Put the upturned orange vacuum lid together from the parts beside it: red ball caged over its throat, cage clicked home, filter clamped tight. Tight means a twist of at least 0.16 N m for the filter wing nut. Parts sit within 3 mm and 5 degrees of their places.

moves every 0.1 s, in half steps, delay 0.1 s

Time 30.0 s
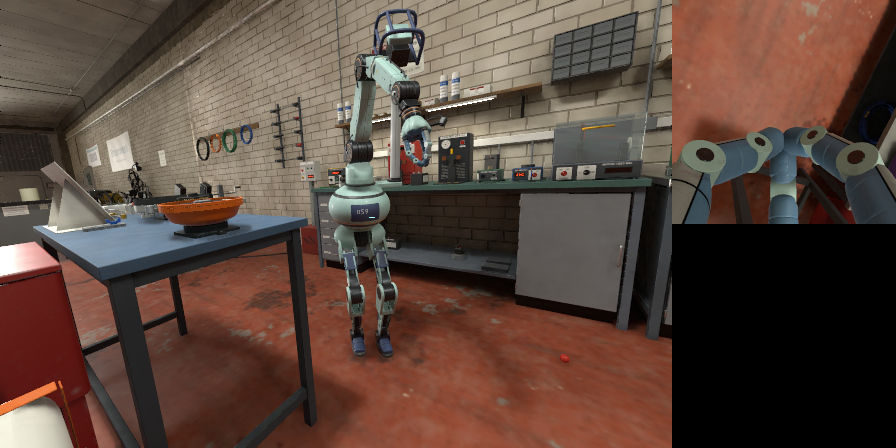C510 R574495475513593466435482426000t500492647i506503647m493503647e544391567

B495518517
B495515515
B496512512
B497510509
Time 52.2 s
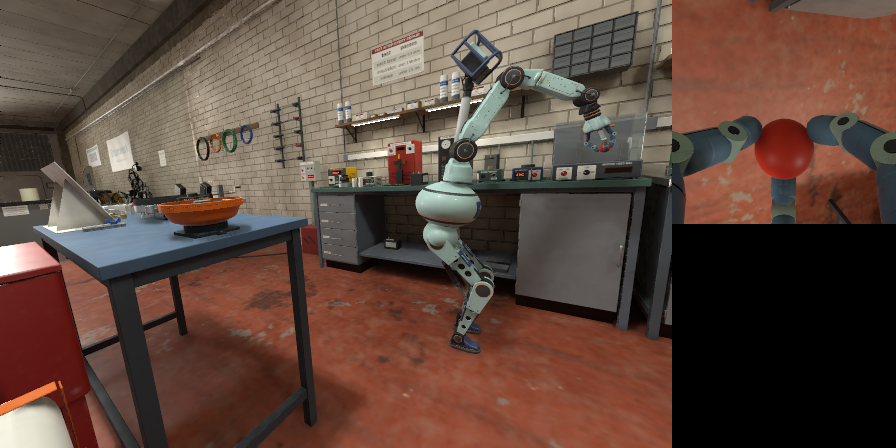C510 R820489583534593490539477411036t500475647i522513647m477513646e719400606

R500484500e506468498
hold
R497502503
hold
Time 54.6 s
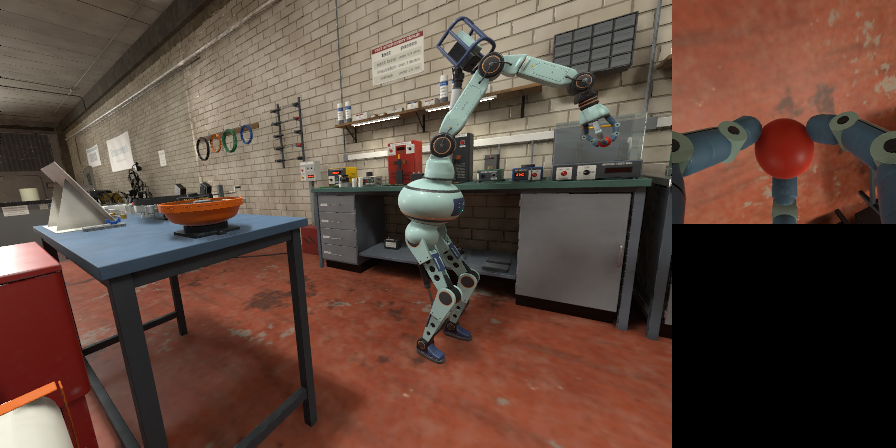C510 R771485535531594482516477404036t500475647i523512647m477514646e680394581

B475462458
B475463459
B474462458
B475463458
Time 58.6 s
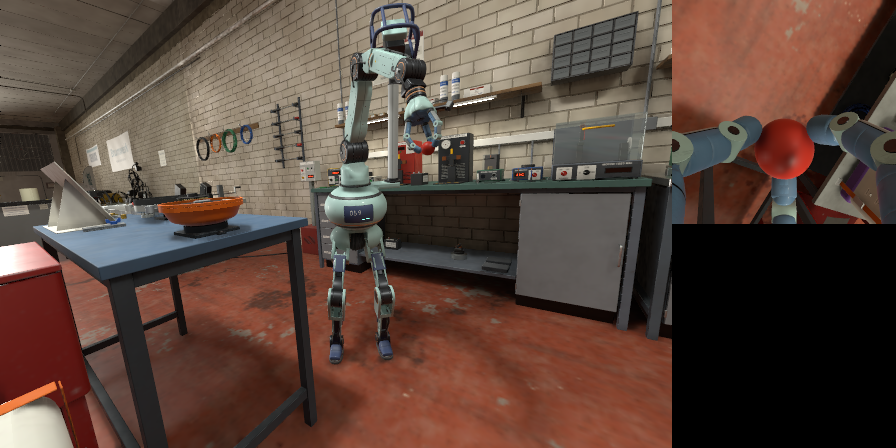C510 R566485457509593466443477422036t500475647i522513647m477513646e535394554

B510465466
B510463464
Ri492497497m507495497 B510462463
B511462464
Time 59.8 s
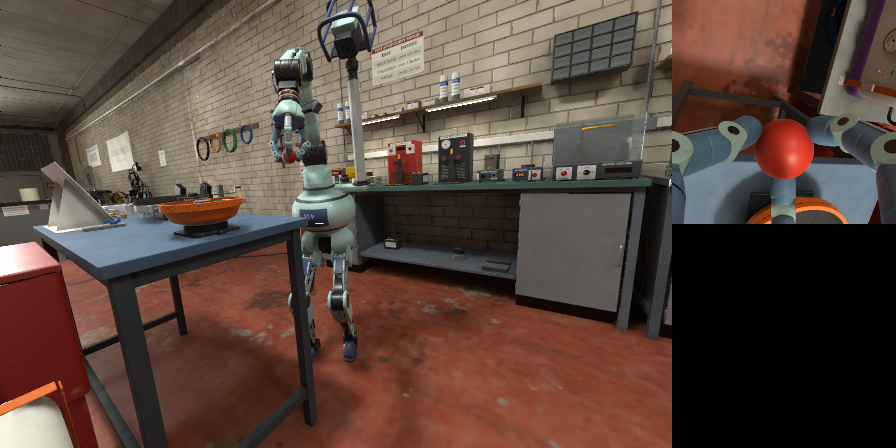C510 R466485443497594465420477445036t500475647i522513646m477513646e469394545

B511462464
B510464466
B510465466
B510466467
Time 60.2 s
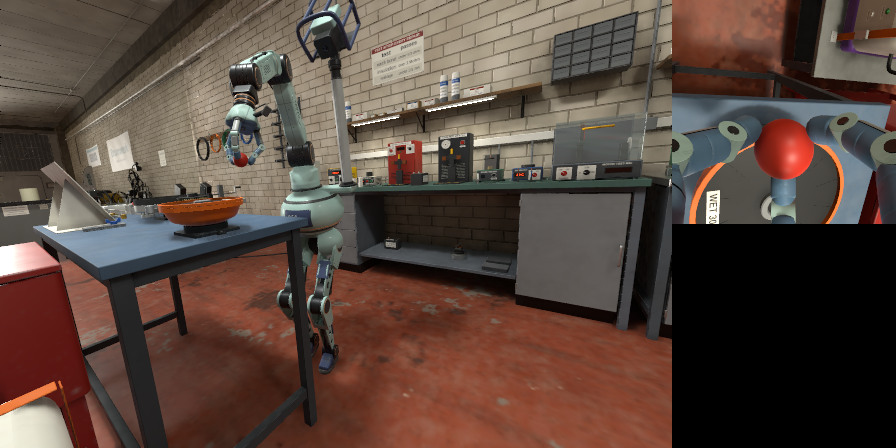C510 R432485445493594465414477454036t500475647i522513646m477513646e447394547

B510468469
B509470471
B508471473
Ri494496497m508497497 B508473474
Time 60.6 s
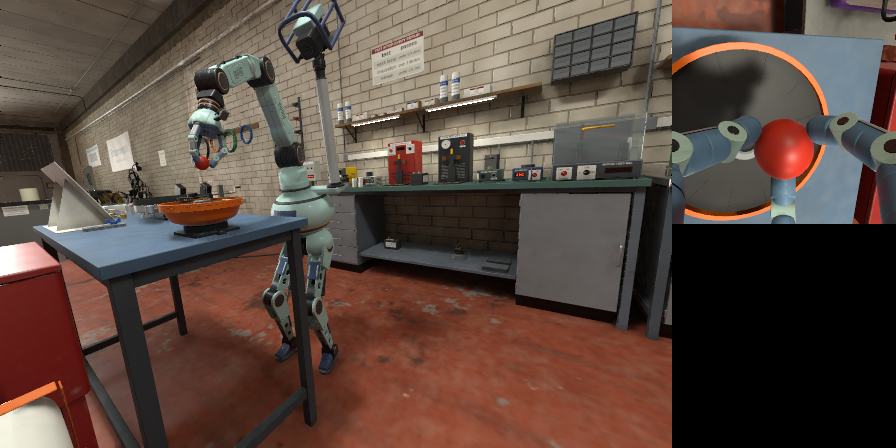C510 R401485451490594466410477464036t500475647i522513646m477513646e424394551

B507476476
B506478479
B506480481
B506482483
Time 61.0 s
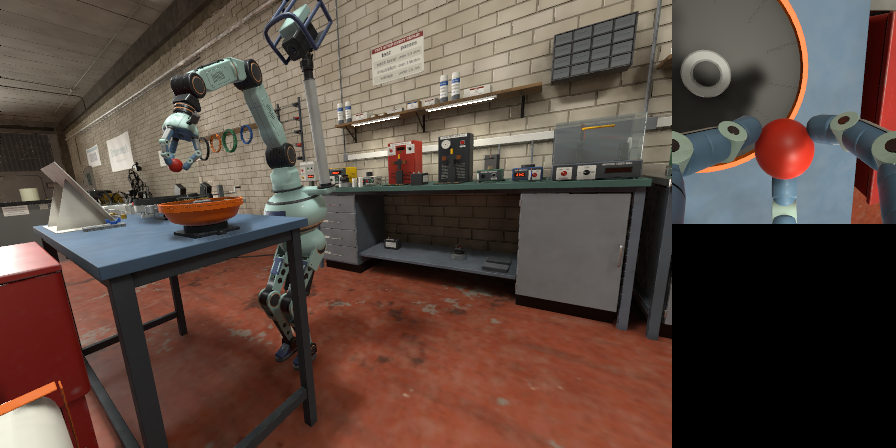C510 R382485457487594467408477469036t500475647i523513646m477513646e414394554

B505485485
B504488488
B503490491
B502492493
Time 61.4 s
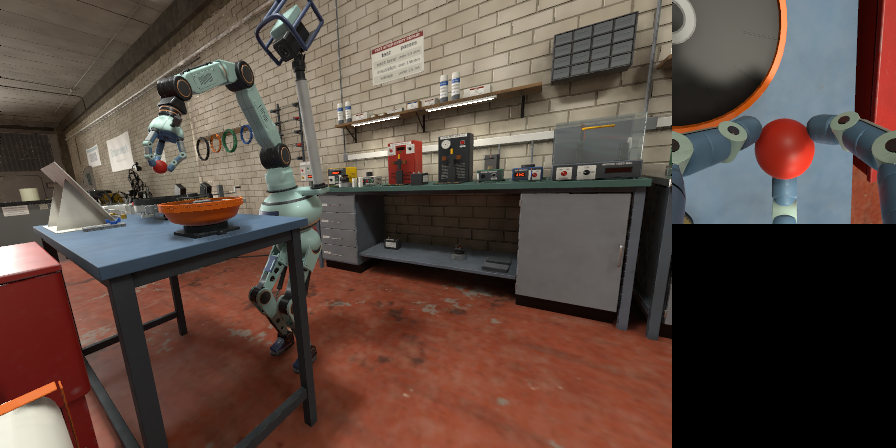C510 R369485461486594467406477474036t500475647i523512646m477514646e405394557

B501496495
hold
hold
hold
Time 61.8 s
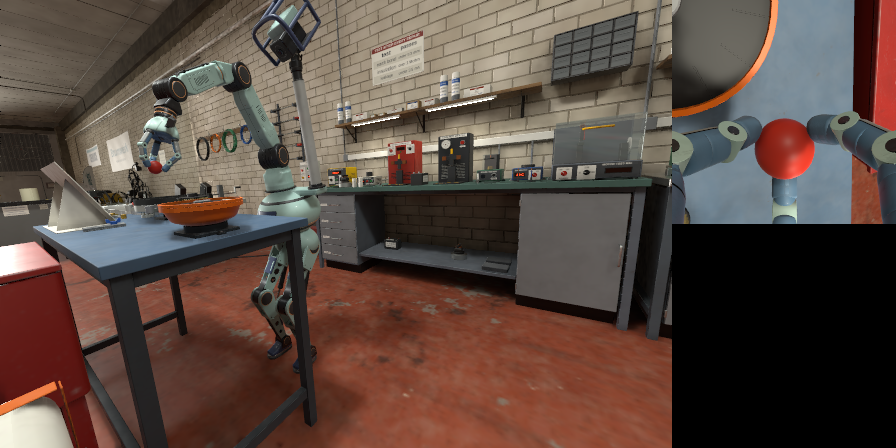C510 R365485463485593468406477475036t500475647i523512646m477514646e403394558

Ri493497498m506495498
hold
hold
hold
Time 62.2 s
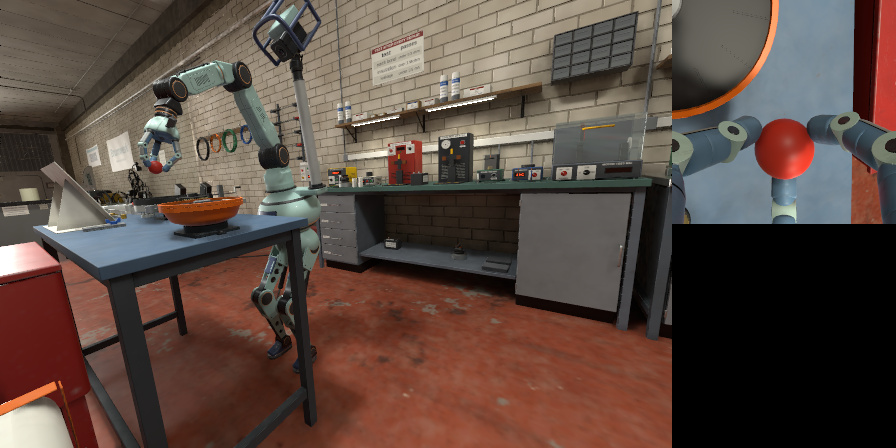C510 R365485463485593468406477475036t500475647i522513646m477513646e403394558

R517496501
R538494502499498498500
R562504499499496498500
R582518495499496496500
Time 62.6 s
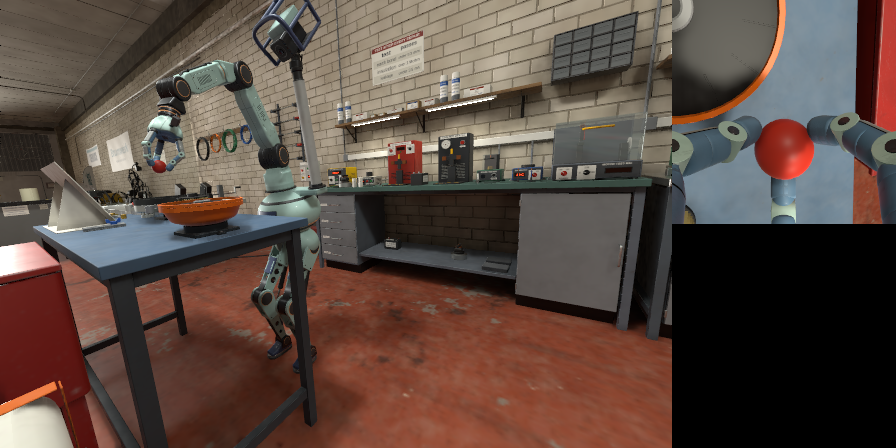C510 R370484463486593467406477474036t500475647i522513646m477513646e405392560

R595530490498494494500
R596540485498492494500
R587548484498494494500
R572552484498494494500
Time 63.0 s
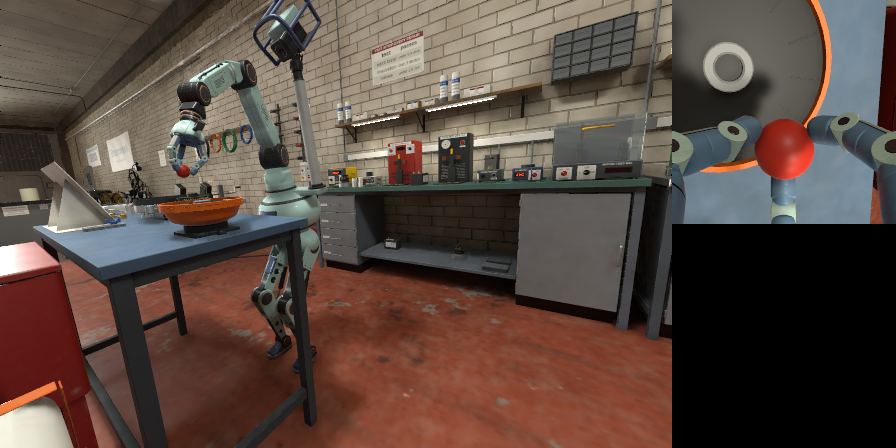C510 R388490462490593466407479471036t500475647i522513646m477513646e409392558

R545546483
R521536488
R509520493499500498500i494495498m508497497
R502506499
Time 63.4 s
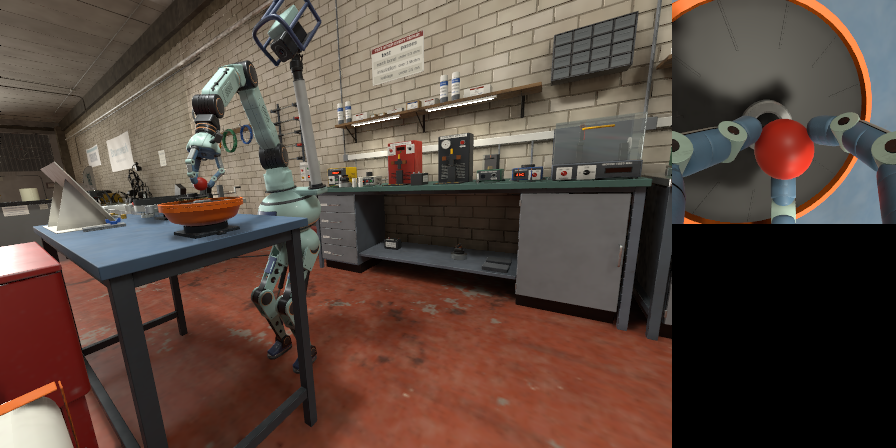C510 R399500458493593465407481468036t500475647i522513646m477513646e411395553

hold
hold
R496510501
R493520504
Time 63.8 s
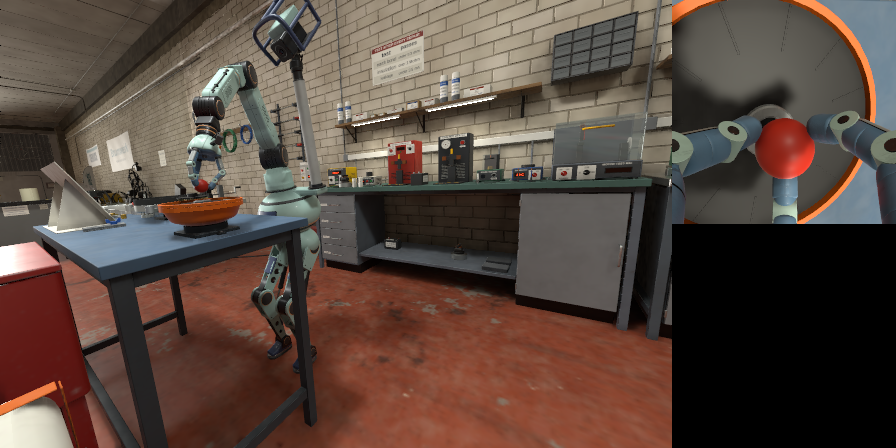C510 R400501458493593465407482469036t500475647i523512647m478514646e411395552

R495524504i492497497m506495498
R496524501
R498522501
R500518500
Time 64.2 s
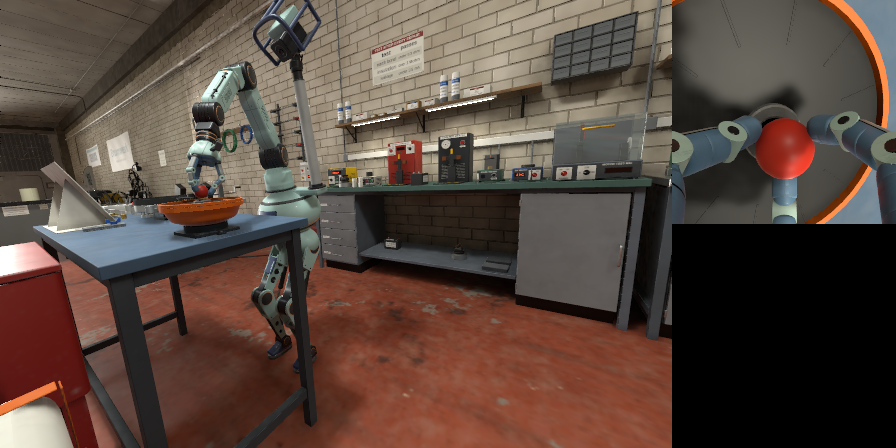C510 R399506459494594465407482469036t500475647i522513647m477513646e410397550

R500510500
hold
hold
Rt500504498i495497498m506497498
Rt500501500i498499500m502499500
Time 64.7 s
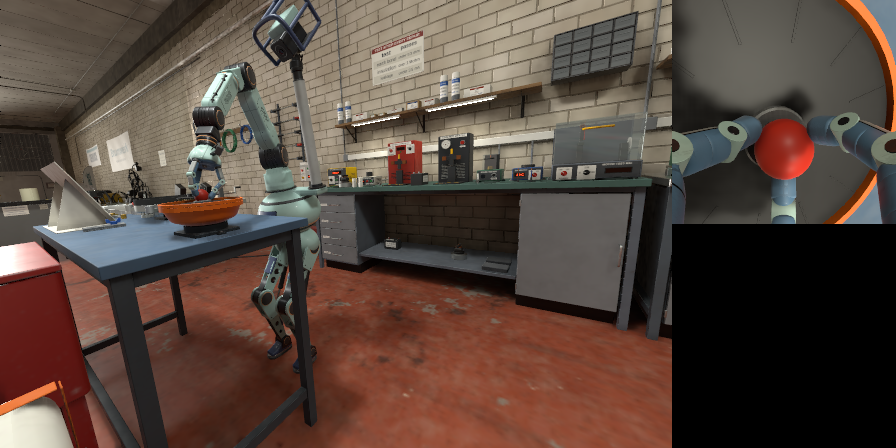C510 R398508459494594465407482469036t500475647i522513646m477513646e410398549

Rt500499500i501501500m499501500
Rt500497500i503502500m497502500
Rt500495500i504503500m496503500
Rt500492500i506503500m494504500
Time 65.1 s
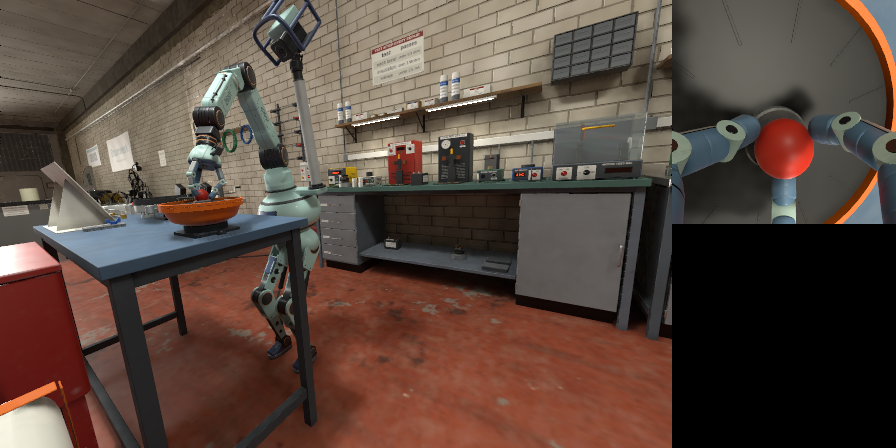C510 R398508459494594465407482469039t500473647i524514647m475514646e410398549

Rt500494500m496502500
Rt500497500m498501500
hold
hold
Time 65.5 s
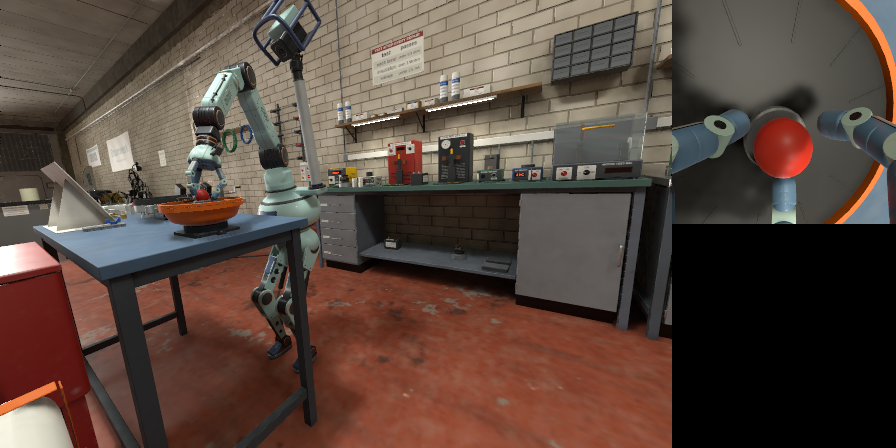C510 R398508459494593465407482469052t500466647i529517647m470517646e410398549

R502484508
R502464516t500506500i494497500m505497500
R494448529t500512500i489494500m510494500
R481442543502504499500t500512500m510494500
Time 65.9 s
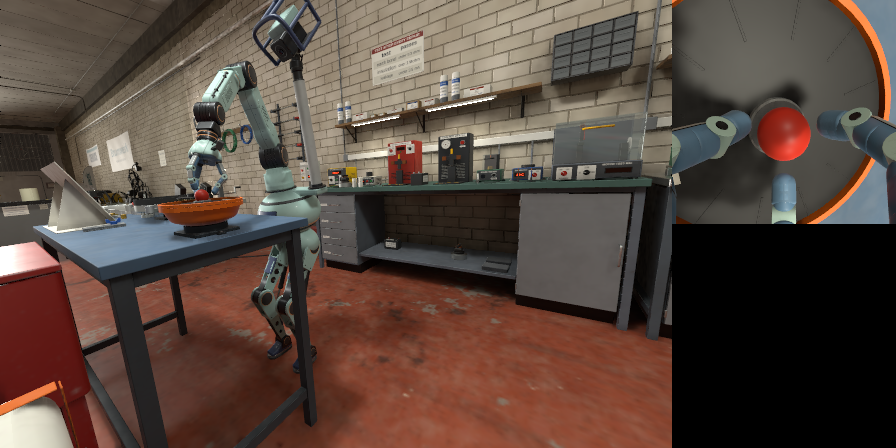C510 R399503461493593465407482468047t500469647i527516647m472516646e410395552

R459452560503506497500t500503499i496498499m503498499
R439466571503508497500t500506498i492495497m508496497
R430478576503510497500t500502499i498499499m502499499
R428484575503512497500t500505499i494497498m505497499
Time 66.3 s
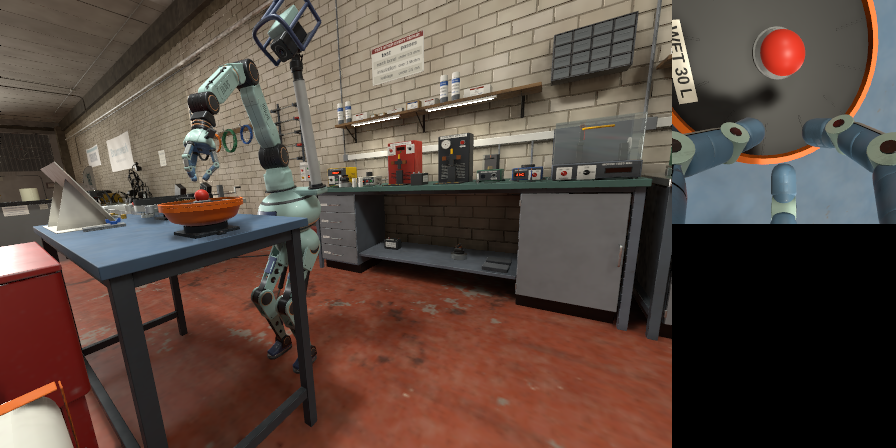C510 R388494475494594467405484473027t500478646i518510645m481511645e409389565

R427488573504514499500t500504499i496497498m504498499
R424490576502514499500
R424492576502514499500t500498501i502501501m498501501
R424492576500516500500i505503503m497502502
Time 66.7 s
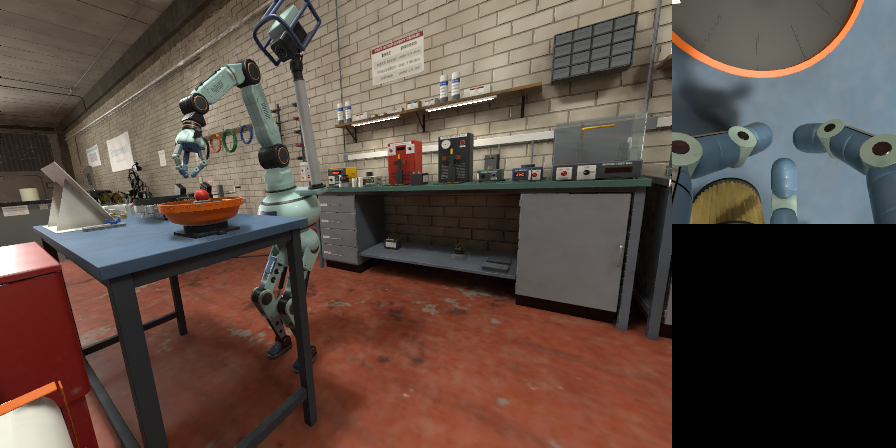C510 R372491491492594468403486482017t500483645i513507644m485509644e408385575

R425494573501516502500
R424496576501516502500
R423498574501518502500t500499501
R423500574502518501500
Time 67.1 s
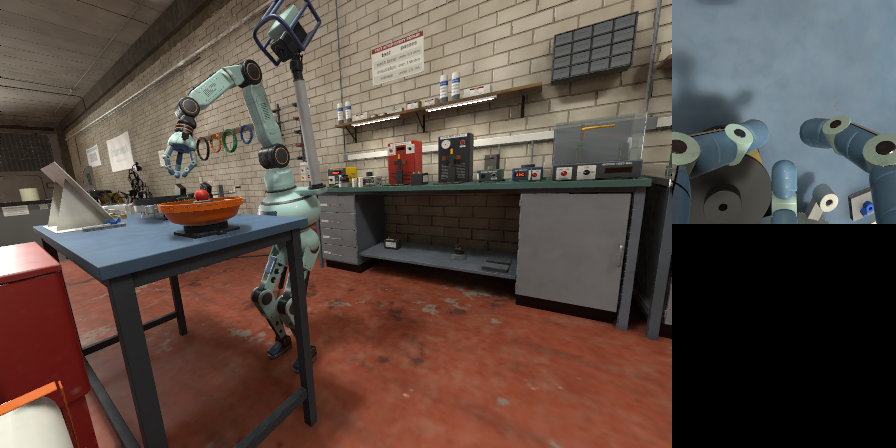C510 R355490507488594468401486494025t500479646i518510647m482510646e408383582

R425500573503518503500
R423498574501518504500
R423498574503518503500
R423500572503520503500
